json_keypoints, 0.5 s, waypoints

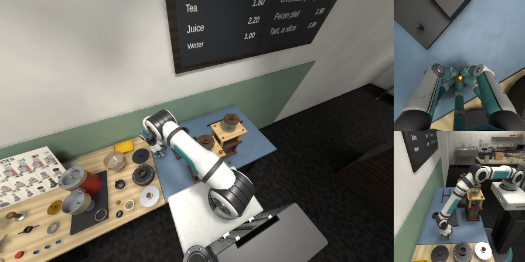R 597 199 19, -12 -17 -98, 1 99 -17, 16, tips 0 -16 146, 16 -5 145, 9 13 146, -9 13 146, -15 -5 146. Base. Head -25 52. Camera 12 157 972, 56 -26 -79, -42 -91 0
{"arm": {"points": [611.8, 218.8, 136.0, 597.1, 181.2, 21.6, 597.5, 216.5, 15.5], "thumb": [0.0, -16.0, 145.7], "index": [15.7, -4.8, 145.4], "middle": [9.4, 13.1, 145.6], "ring": [-9.4, 12.7, 146.0], "little": [-14.8, -5.0, 146.2]}, "base": [0.0, 0.0, 0.000], "head": [-0.436, 0.907]}

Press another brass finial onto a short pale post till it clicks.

{"arm": {"points": [607.2, 209.7, 171.1, 593.0, 179.5, 55.3, 593.1, 200.1, 51.8], "thumb": [0.0, -4.7, 139.3], "index": [0.4, -0.1, 136.1], "middle": [0.4, 0.1, 136.6], "ring": [0.6, -0.3, 136.0], "little": [1.5, 0.8, 135.7]}, "base": [0.0, -0.3, 0.000]}
